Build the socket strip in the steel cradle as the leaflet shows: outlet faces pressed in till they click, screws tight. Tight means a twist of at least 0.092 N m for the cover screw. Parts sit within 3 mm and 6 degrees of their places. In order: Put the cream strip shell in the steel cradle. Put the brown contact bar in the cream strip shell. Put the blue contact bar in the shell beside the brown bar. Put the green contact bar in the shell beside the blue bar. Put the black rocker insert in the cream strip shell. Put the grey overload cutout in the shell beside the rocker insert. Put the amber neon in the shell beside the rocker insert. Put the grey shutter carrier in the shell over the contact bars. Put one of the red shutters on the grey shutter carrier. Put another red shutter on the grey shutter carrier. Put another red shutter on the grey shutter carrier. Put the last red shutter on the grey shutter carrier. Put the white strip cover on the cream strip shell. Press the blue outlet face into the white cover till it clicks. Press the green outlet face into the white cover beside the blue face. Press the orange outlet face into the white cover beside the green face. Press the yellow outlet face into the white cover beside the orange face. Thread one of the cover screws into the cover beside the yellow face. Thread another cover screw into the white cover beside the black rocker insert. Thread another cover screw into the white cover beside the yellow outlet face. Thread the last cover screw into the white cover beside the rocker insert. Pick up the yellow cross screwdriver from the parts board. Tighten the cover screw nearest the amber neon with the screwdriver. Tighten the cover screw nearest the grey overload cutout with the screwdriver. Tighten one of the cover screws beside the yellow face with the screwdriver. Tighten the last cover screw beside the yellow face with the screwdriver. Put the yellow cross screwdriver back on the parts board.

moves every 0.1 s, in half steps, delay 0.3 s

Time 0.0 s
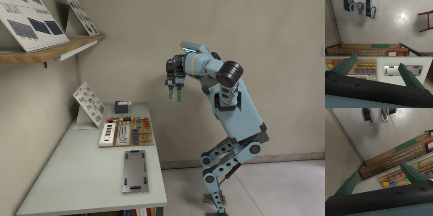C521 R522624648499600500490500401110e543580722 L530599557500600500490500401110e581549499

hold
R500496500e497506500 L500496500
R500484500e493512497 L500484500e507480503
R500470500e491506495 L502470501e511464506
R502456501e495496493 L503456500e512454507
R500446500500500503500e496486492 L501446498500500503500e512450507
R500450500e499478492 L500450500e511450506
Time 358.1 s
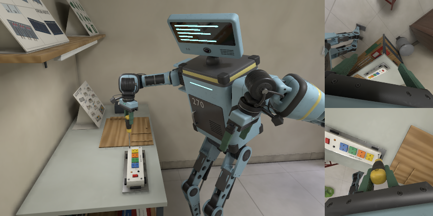C521 R459625525499600498431501572031e461586603 L563589411483597519426500433110e644563405

R473468553499508502500e508468550
R461484577500512503500e518484571
R453494588499516504500e526488580
R450504594499518504500
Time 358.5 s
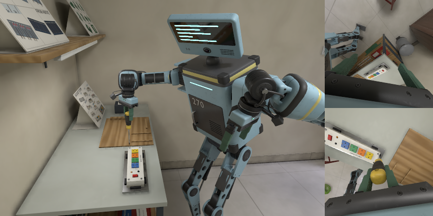C521 R457618529499600498430500572031e461579608 L563589410483597519426500433110e644563405

R452502595499516504500
R452502595499516504500
R450502594499516504500
R449502595500516503500
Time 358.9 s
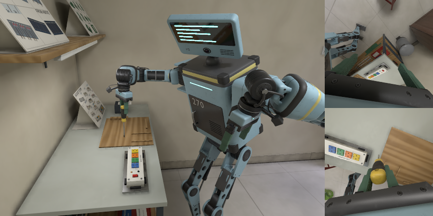C521 R447617549495600497439499579031e468577627 L563589411483597519426500433110e644563405

R452502595499516504500
R452502595499518504500
R450500594499518504500
R450502594499516504500
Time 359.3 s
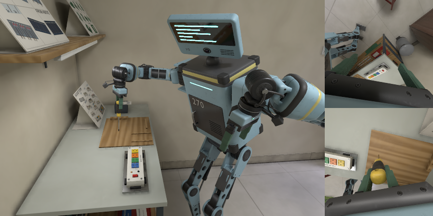C521 R436618570493600497449499586031e477575641 L563589411483597519426500433110e644563405

R450502594499516504500
R452500595499516504500
R450500594498516506500
R450502594496516505500
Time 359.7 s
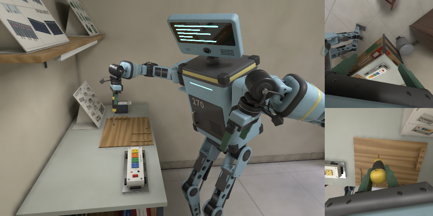C521 R424618591489599497461498592031e485573649 L563589411483597519426500433110e644563405

R450502594497518503500
R450502594499518504500
R454504592498516506500
R465518588496514512500
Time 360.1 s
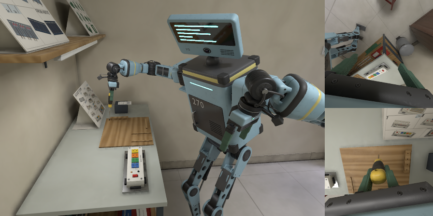C521 R413619612486599497473500596031e489572652 L563589411483597519426500433110e644563405

R480538579497514520500
R509558553497508529500
R535568523496502533500
R550566504496500525500e568472537
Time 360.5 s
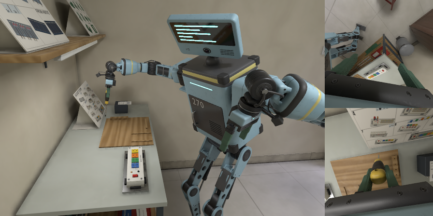C521 R404622632479598496485501599031e492570655 L563589411483597519426500433110e644563405

R554560500496500512500e548484523
R560556502498500506500
R568554508
R576566510
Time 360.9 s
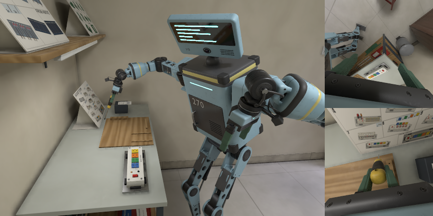C521 R412636638460591495487500599031e506565663 L563589411483597519426500433110e644563405

R569574510
R562580506
R553580504
R540572504
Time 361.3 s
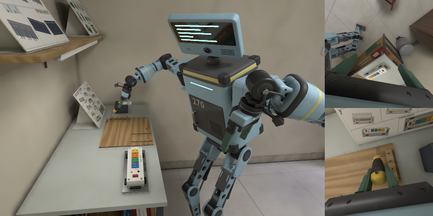C521 R426648640456590494487501599031e514560665 L563589411483597519426500433110e644563405

R527558501e488518498
R517548501
R512544502
R512540502
